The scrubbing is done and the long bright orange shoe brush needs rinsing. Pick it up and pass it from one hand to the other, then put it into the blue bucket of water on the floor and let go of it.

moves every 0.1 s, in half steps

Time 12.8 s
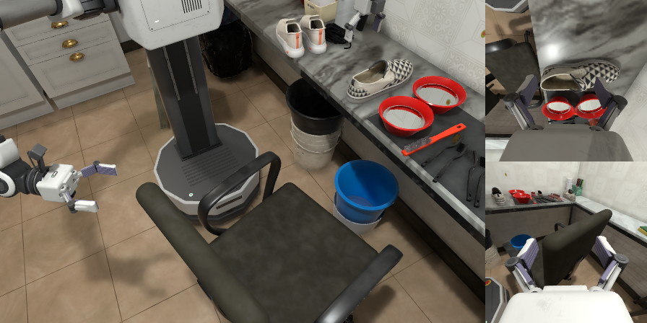C550 R414642353599510490492485401096e347571401 L583646495500600500589500545096e574570571

R499498502500500500496 L499498504
R497502501500500506500 L502494501503504497500
R496508499501500515490 L507486492509512493494
R492516497501498526500 L513476481517520489500
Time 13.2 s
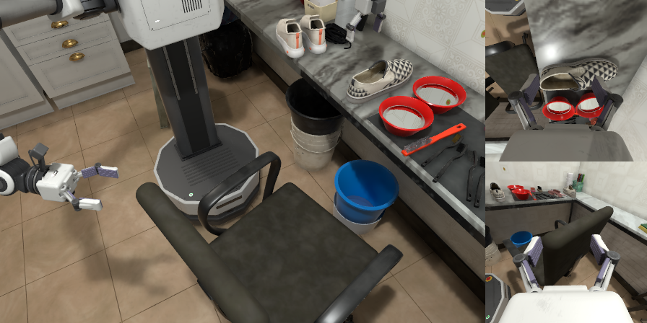C550 R414643353598516490492485401084e346570401 L584645495503600504591496541090e573564567

R491526495502498535476 L513470469523526485497
R477524500502498530500 L515470459527528484500
R459516508500500517478 L515472452527530484497
R451502518498500495500 L517472447529528485500
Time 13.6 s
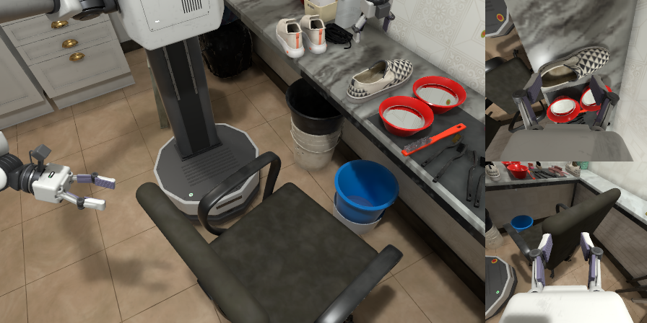C550 R409647353595531491495485401052e343567404 L587640486514597520596481521084e565541540

R456488522499500474497 L516470444529528485497
R469480521498500465500 L513472439529528485500
R477480515497502467500 L514474433527530484496
R487484512498502476500 L513474428526530486500
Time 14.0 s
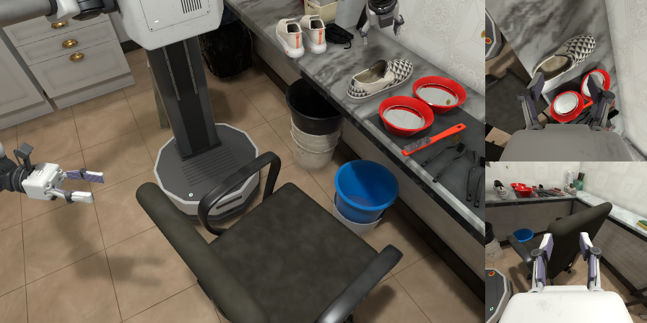C550 R404644356599512490492484402048e336573405 L590635474529589534595470498076e553534513

L513474424528532487496
L510474419527532489500
L508476414525534490496
L507476409525534490500
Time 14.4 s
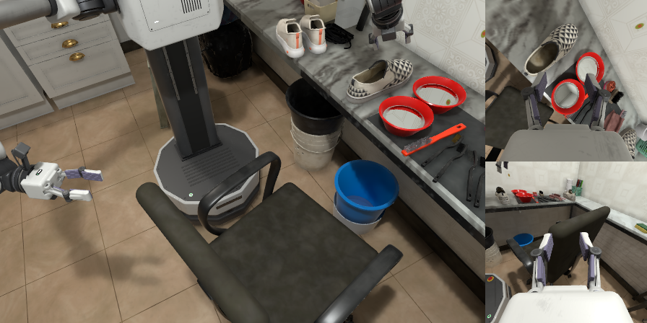C550 R403644357599509490491485402048e335574405 L592630457543580542590467472068e541537491

L506474407525534490496
L505474404524536492500
L506474402522536493496
L504474401522536493500
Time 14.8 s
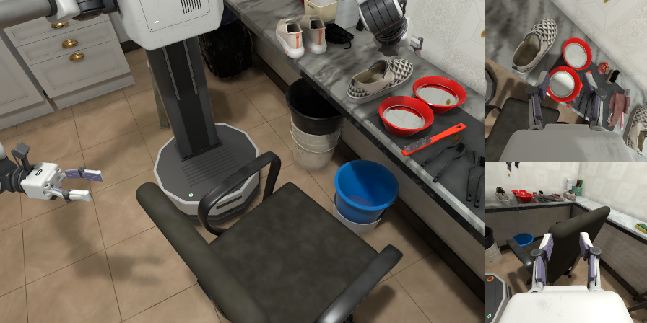C550 R403644357599509490491485402048e335574405 L593626441555572544581469450059e531544476

L502472399522536493496
L501472398521538495500
L500474400521538495495
L498474399520540497500
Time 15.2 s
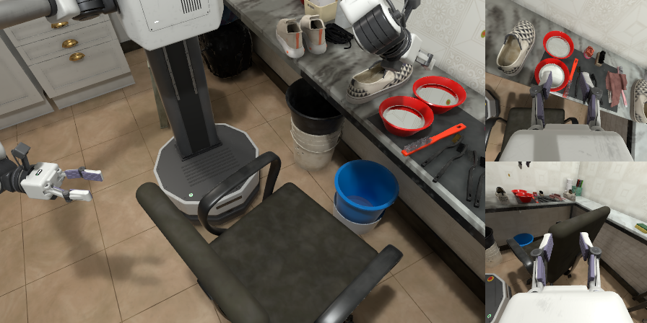C550 R403644357599509490491485402048e335574405 L593621418568563539563477426050e525555465

L497474403520540497500
L496474411518538496500
L497478427515532495500
L498484453508522496500
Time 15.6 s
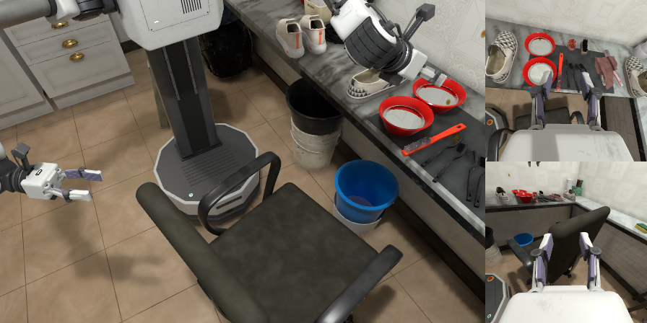C550 R403644357599509490491485402048e335574405 L591617401576558529545486412050e521568458

L501490479503512497497
hold
hold
hold
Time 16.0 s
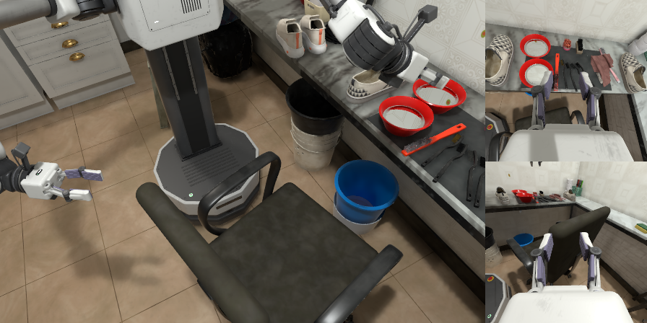C550 R403644357599509490491485402048e335574405 L591616400578557527542486410047e520570457

hold
hold
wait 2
R501496504 L501498509
R502494507 L502498511
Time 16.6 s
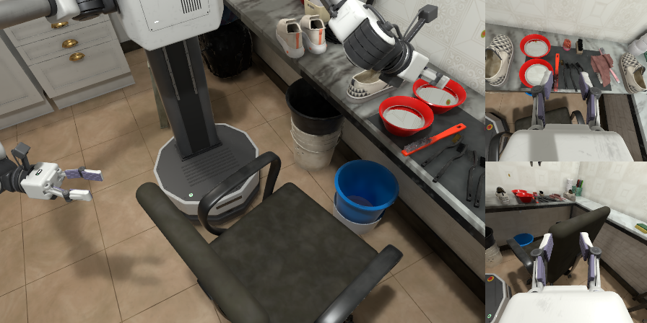C550 R403644357599509490491485402048e335574405 L592616400578556527542486410047e521570458

hold
hold
hold
hold
R501500503 L500502506
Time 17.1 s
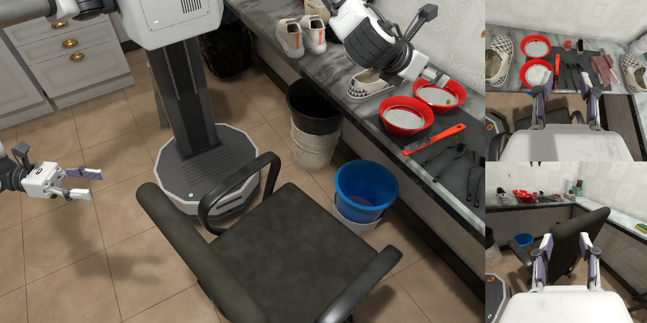C550 R403644357599509490491485402048e334574406 L592616400578556527542486410047e521569458

R501508503e511514493 L500510506e501524496
R501520504e508528495 L500522506e501538496
R501536504e508542496 L501538504e501554496
R501546503e511550493 L501548504e501560496
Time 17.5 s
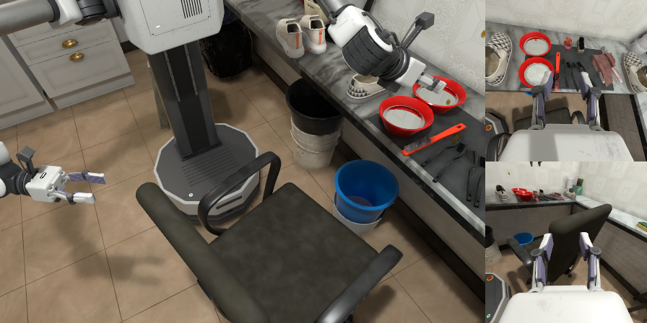C550 R403649357599509490491485402048e335577406 L592621401578557527542486410047e521572458

R501556503e517558489 L501558504e502566494
R501554503e514556490 L501556504e501564496
R501548503e511552493 L501548504e501562496
R499542502e508550496 L500544506e501560496
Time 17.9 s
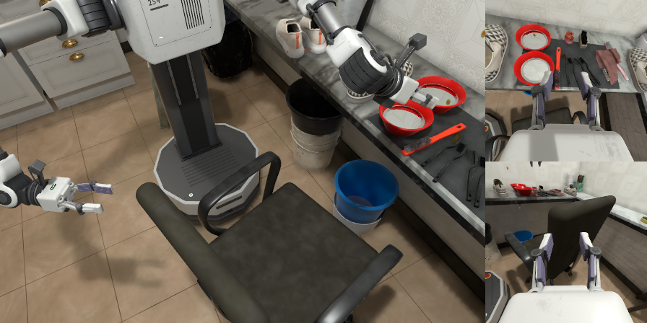C550 R403659357599508490491485402048e336587405 L592632400578556527542486410047e521582458

R499544504e508550496 L498544506e501560496
R499544504e508550495 L498546506e501560496
R501542503e508548495 L501544504e501560496
R501542503e508548495 L501546504e503560497
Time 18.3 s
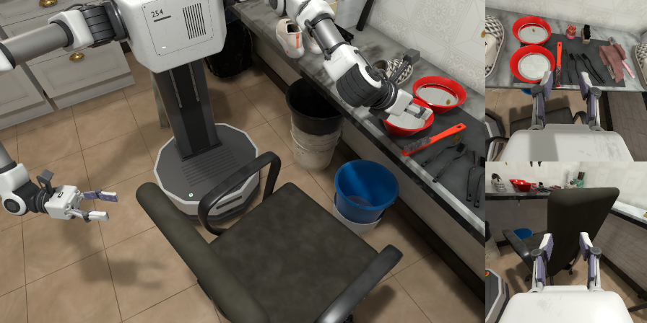C550 R403667357599508490491485402048e336596405 L592639401578556527542486410047e521591458

R501542503e508548495 L501544504e503560497
R501544504e508550495 L501544504e501560496
R501542503e508548496 L501542504e501558496
R501544503e508550495 L501544504e503560497
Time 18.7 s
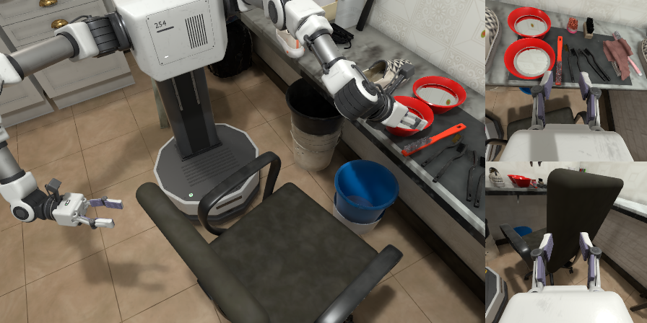C550 R403677357599508490491485402048e336605405 L592649400578556527542486410047e521600458

R501544503e508550496 L501546504e501560496
R501544503e508550496 L501546504e501560496
R499538504e503546499 L501540504e501558498
R499528504e499538502 L501528504e501550498
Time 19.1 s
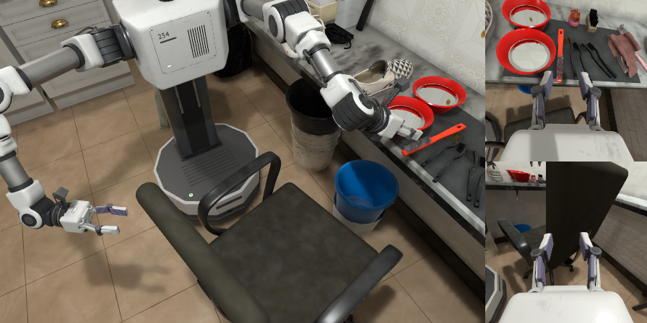C550 R403684357599509490491485402048e336614405 L592657400578556527542486410047e521609458

Re501524503 L500514506e501534498
R501502503 L500504506
hold
hold
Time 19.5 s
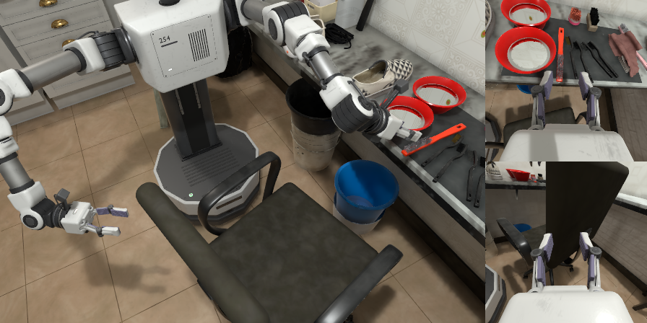C550 R403686357599508490491485402048e335616406 L592658401578556527542486410047e521611458

hold
hold
L502520507503500503500
L504542512505500504495
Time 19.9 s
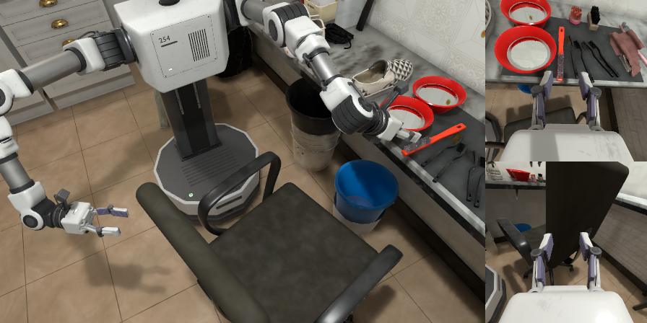C550 R403686357599508490491485402048e335616406 L592660401577557528542487410047e521612458

L509566516509500505500
L513576517511500504493
L515576518511500504500
L519568518509502503500
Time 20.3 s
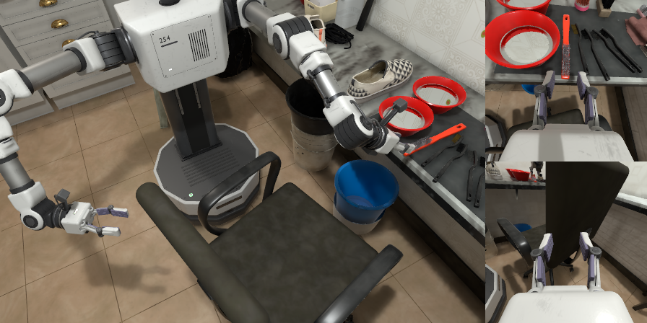C550 R403686357599509490491485402048e335616406 L594674403576557532542495409040e523620457

L525548520
L531534520
L533524520
L534522519
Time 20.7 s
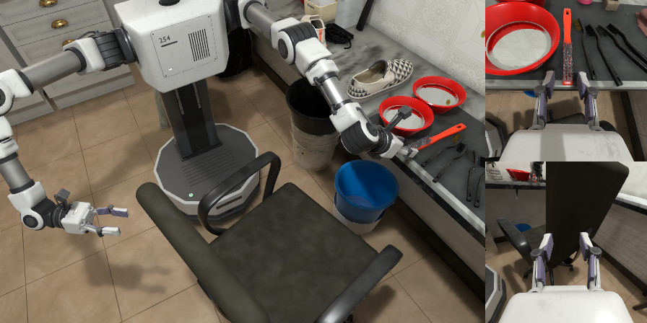C550 R403686357599509490491485402048e335616406 L600681406576557532542496409040e527625457

L528518516
L521512512
L514506509500500500500
L510504508
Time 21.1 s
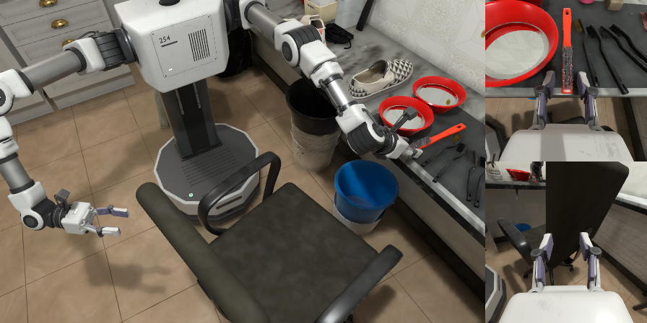C550 R403686357599509490491485402048e335616406 L604684408575557532542496409040e530628458

hold
hold
hold
L498498506500500500460
hold
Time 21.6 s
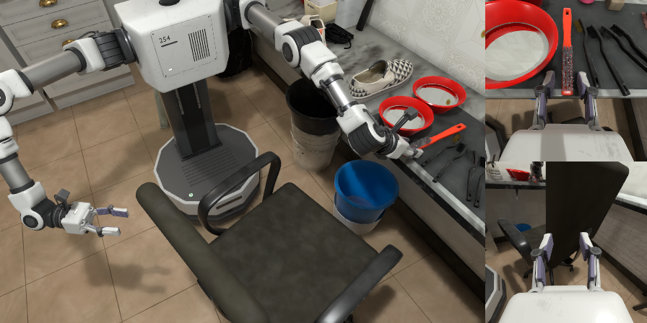C550 R403686357599509490491485402048e335616406 L605684408575557532542497409040e530628458

hold
L501500504
hold
hold
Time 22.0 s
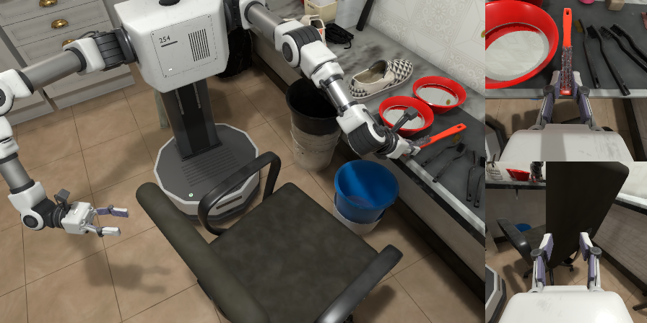C550 R403686357599509490491485402048e335616406 L604684408575557533542497409019e530629458

L494490500
L481474493
L465450485
L454432481497502501500
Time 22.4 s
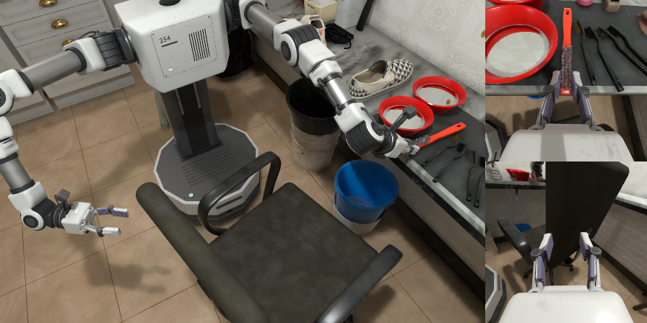C550 R403686357599509490491485402048e335616406 L602680406575557532542497409019e528626458

L449420482
L450418486500500500500
L455422490
L461432490
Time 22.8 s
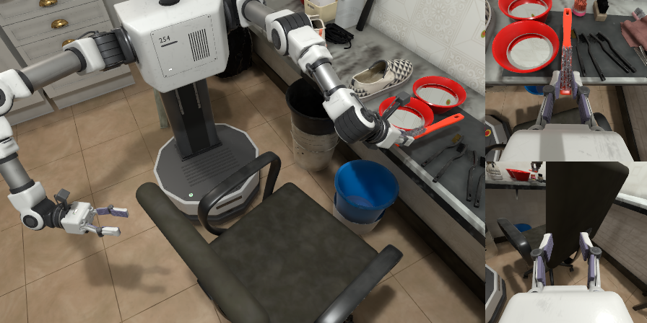C550 R403686357599508490491485402048e335616406 L593667402576558531541496409019e522617457

L472452494500498500500
L485476499
hold
hold
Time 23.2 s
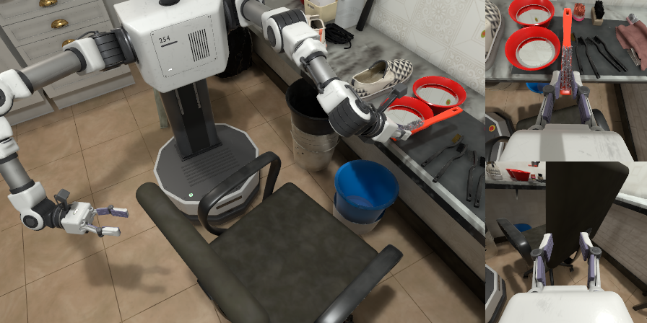C550 R403686357599508490491485402048e335616406 L588659401575558532542496409019e520615456

hold
L500498506
L484496492497504501500
L454492469494510506500
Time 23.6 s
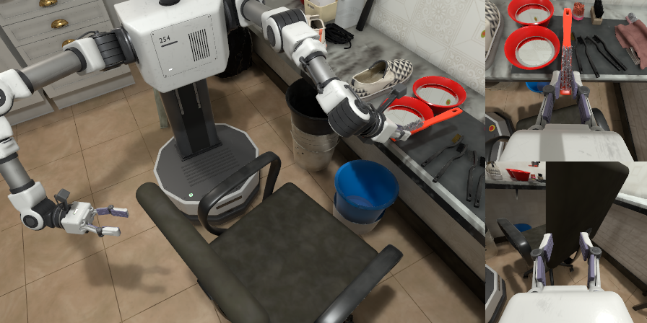C550 R403686357599509490491485402048e335616406 L587659399575558531540496409019e519615456

L417488447490514511500
L386488438488514517500
L367494446488510521500
L358502464489502526500
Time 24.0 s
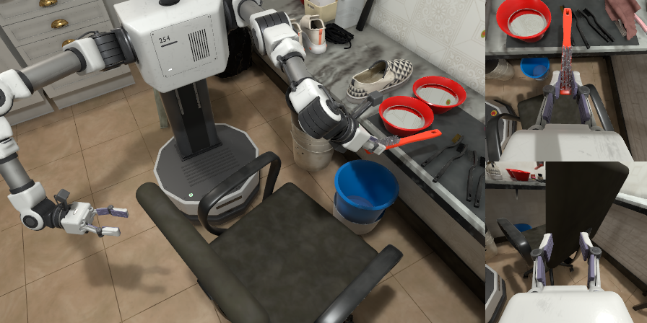C550 R403686357599508490491485402048e335616406 L566657387571568520534493406019e510615454

L359514490492490527500
L366524518498476529500
L383532543503464527500
L406534562508456524500
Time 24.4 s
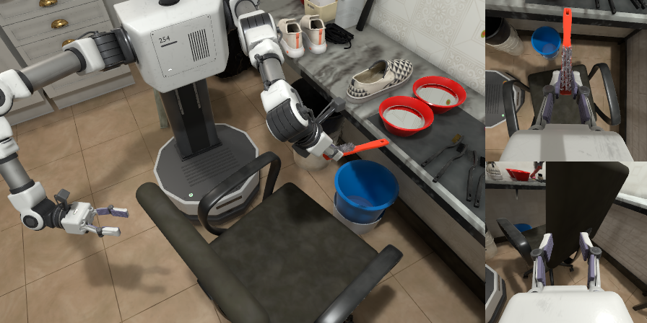C550 R403686357599508490491485402048e335616406 L542662389555579529549498413019e500614452

L427534572512452519500
L444534578515450516500
L454534579519450511500
L461534579520450509500
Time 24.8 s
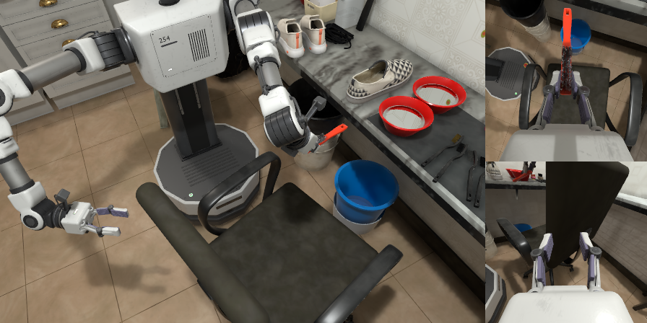C550 R403686357599509490491485402048e335616406 L531668402535579550573511432019e499613452

L463536578520448509500
L467536575520448509500
L468538571520450509500
L470540570520450509500
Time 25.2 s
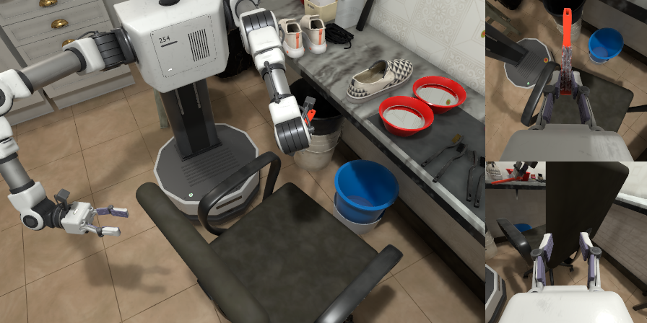C550 R403686357599509490491485402048e335616406 L524675415512573567589522461019e501613453

L470542566517450511500
L469542561516448510500
L469544557516448510500
L470544553516448508500
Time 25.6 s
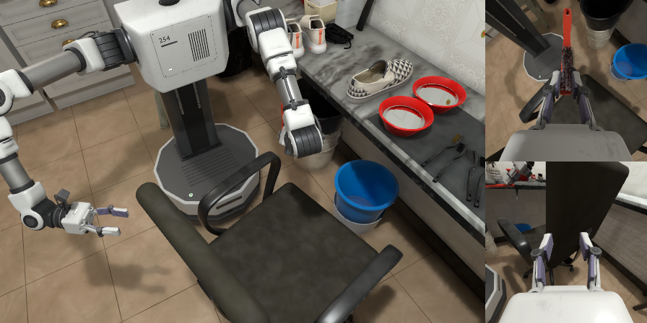C550 R403686357599509490491485402048e335616406 L518684425484566574595530494019e506612453

L470544547514448509500
L469544540512448507500
L469542533509448505500
L468542529508448503500
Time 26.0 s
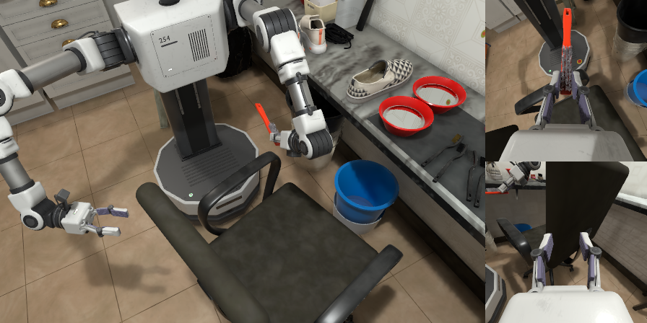C550 R403686357599509490491485402048e335616406 L511692432457559568590533528019e512613455

L470540523506446502500
L472538518506446500500
L473534511504448499500
L475532506505448498500
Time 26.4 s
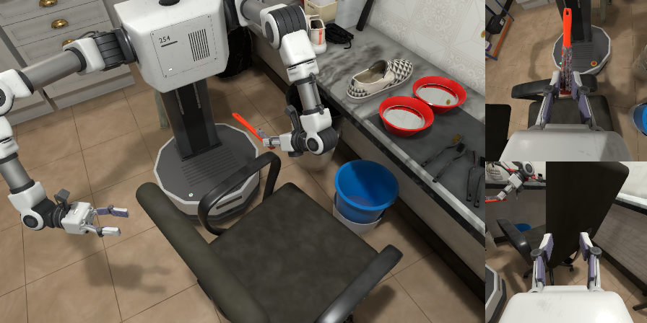C550 R403686357599509490491485402048e335616406 L506700434436557552575531558019e518612457

L474528501504448495500
L475526498504446495500
L476522496503448497500
L477520494505448498500
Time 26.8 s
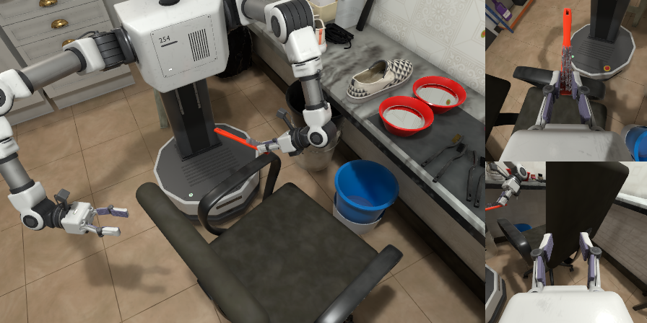C550 R403686357599508490491485402048e335616405 L501705433423557530552528581019e522610459

R501500509499498504500 L479516494505448498500
R503508516498494510500 L479512494505448498500
R503522533496488518500 L479508494506448500500
R502536547494482528500 L479504494508448501500
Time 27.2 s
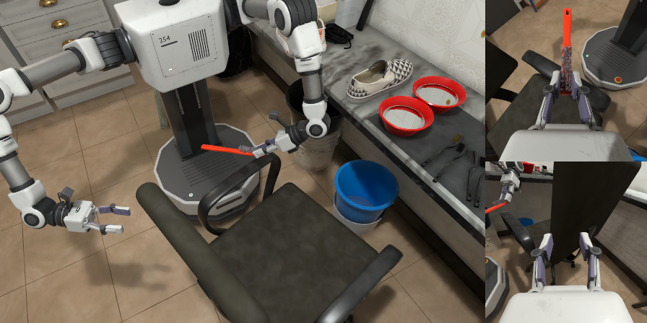C550 R404689361599516495497483402048e334616406 L496708432418557505522523595019e525606462

R504546565493476531500 L478502496508450503500
R508552577490470533500 L479500499509450503500
R519550588488466532500 L480500501511450504500
R536542596489462530500 L483498500511450504500
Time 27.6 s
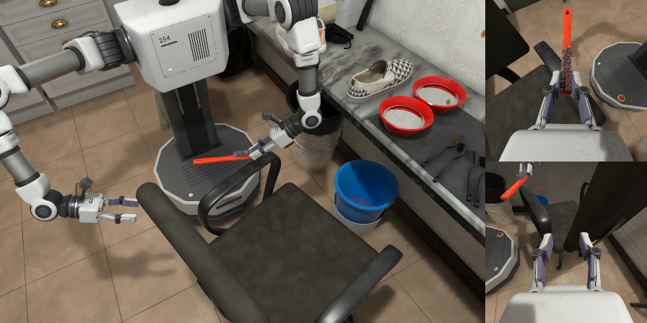C550 R406699375593536511520478405048e333614407 L492708431419556481488517598019e525603463

R558530599488462528500 L484502503513450505500
R579516599487462525500 L486506503513450505500
R600504589487464525500 L488510504512450507500
R615494576486464522500 L488516504512450507500
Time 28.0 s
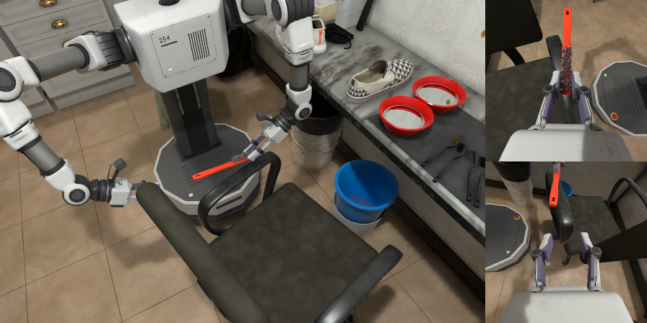C550 R421703393581552528546476414048e348605403 L490709431427556460457508590019e523601463

R617488553487468519497 L490520503512454507500
R610488531488472515500 L493522502511458504500
R582492515492480510500 L497518501508468503500
R547494506
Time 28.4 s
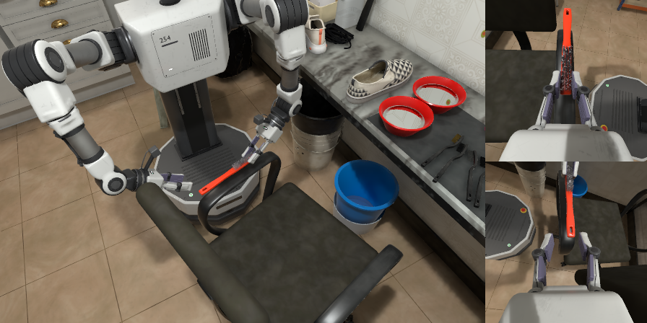C550 R439701399569562537562475425045e380595403 L488713431437557447436500576019e518603460

hold
L497498501500500500500
hold
L499498502
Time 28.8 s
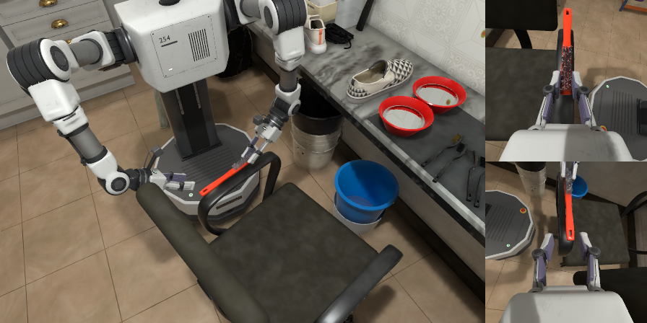C550 R440701399570561537562475425045e383595403 L488714431438558447435500576019e518604460

hold
hold
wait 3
R497500501 L500498500
R498500499 L499498497
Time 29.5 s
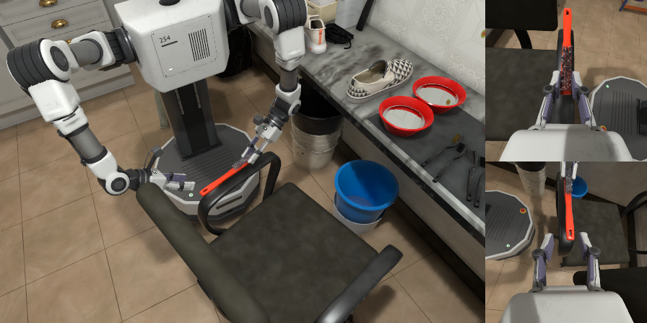C550 R440701399570561537562475425045e383595403 L488713431438557447435500576019e518604460

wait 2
R499498502
hold
L501500503
L501508503
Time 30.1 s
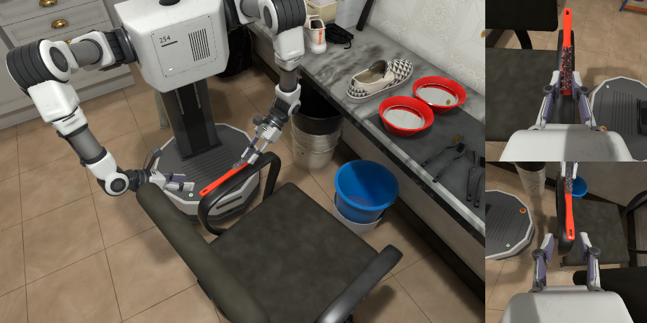C550 R439701398570561537562475425045e382595403 L488713431438557447435500576019e517604460

L499516502
L499526502
L499534504501502498500
L499532504
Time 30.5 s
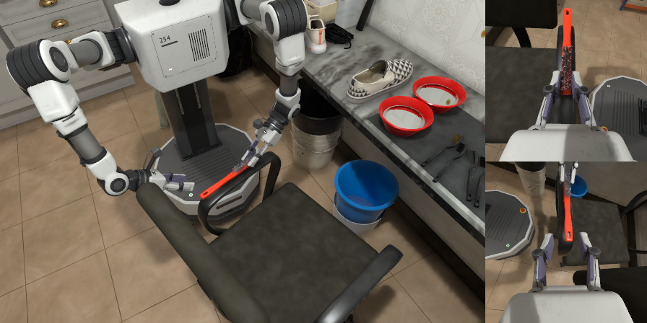C550 R439701398570561537562475425045e382595403 L488718431438558447435500576019e518608458

L499526502
L501516503
L501512503500500500513
L501506503
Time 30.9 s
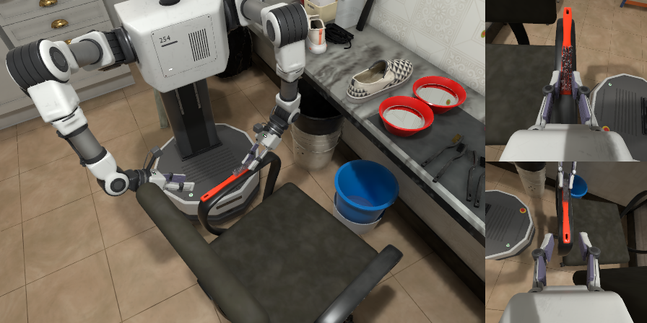C550 R439701398570561537562475425045e382595403 L488722431438558448436500577025e519612457

hold
hold
hold
L510482512
L525464524
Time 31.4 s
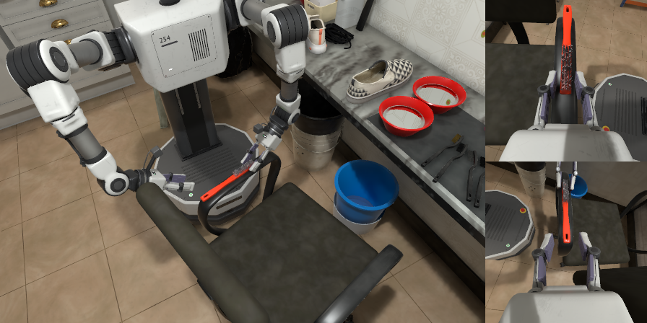C550 R439701398570561537562475425045e382595403 L488723431438558448436500577032e520612458

L539448533
L541446534502500501500
L532454529509500503500
L519466518516498508503
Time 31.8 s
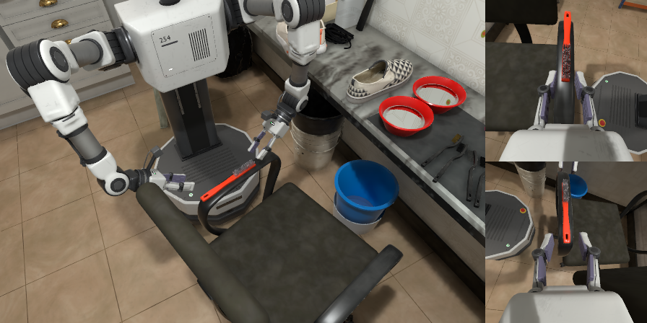C550 R440701398570561537562475425045e382595403 L495713437438559448436499576032e530602466

L511466504527498514500
L508458495532498518500
L507448488534498517500
L504440482535496515500
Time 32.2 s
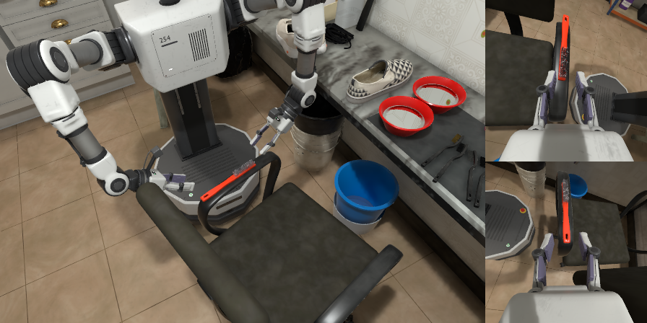C550 R440701398570561537562475425045e382595403 L497705436432561459435478573035e531594471

L504434478534496512500
L503430474534494512504
L503428474536494513500
L503426474536496511504
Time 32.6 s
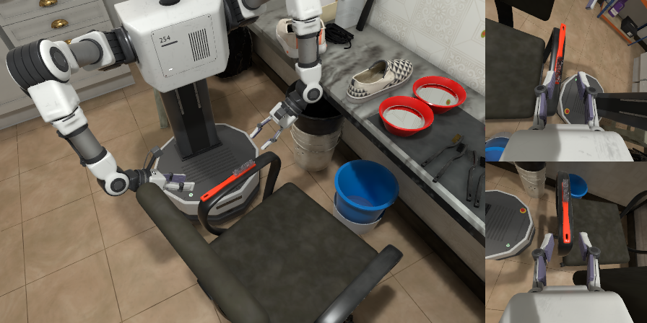C550 R440701398570561537562475425045e382595403 L498693432428563470436457564039e524585474

L505420474539496510500
L507418475540494506500
L509416476541494504500
L509416476542494502503
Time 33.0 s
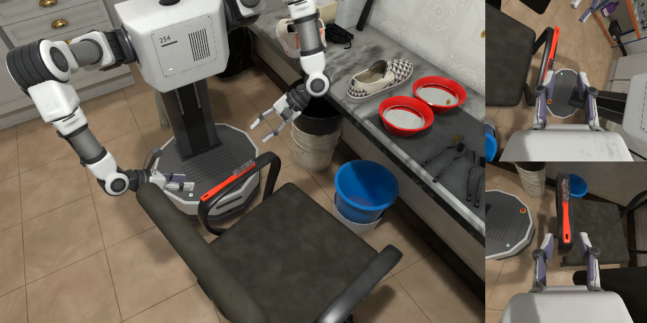C550 R439701398570561537562475425045e382595403 L499678427426566485436440548040e518578477

L511412476542494500500
L510416478543494499500
L511424483539494497500
L507436486533494497500
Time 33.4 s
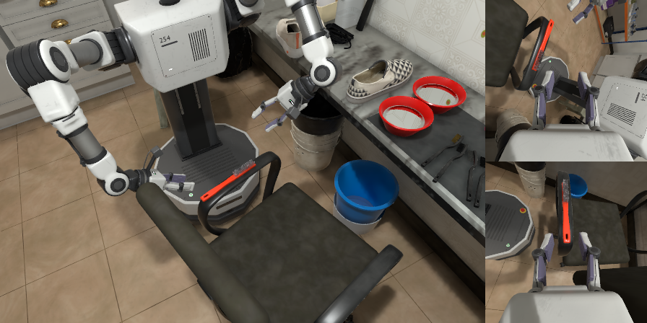C550 R439701398570561537562475425045e382595403 L502662422427569501434430528043e514575477

L505460493520496497500
L503480499
hold
hold
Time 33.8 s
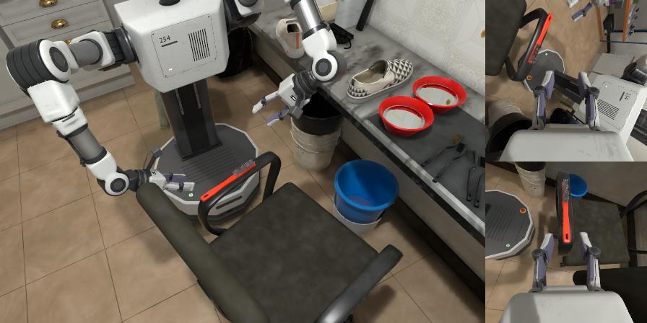C550 R439701398570561537562475425045e382595403 L502657421428570506433429520043e512575477

L499500502
hold
R501500503
R509514503
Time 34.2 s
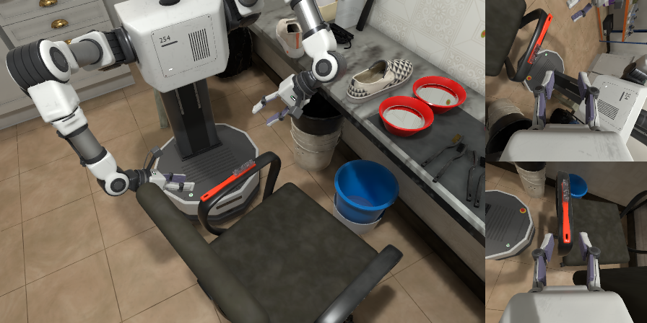C550 R440701398570561537562475425045e382595403 L502657421428569506433429520043e512575477

R519534505
R530556505
R538568505
R537566509500500500500
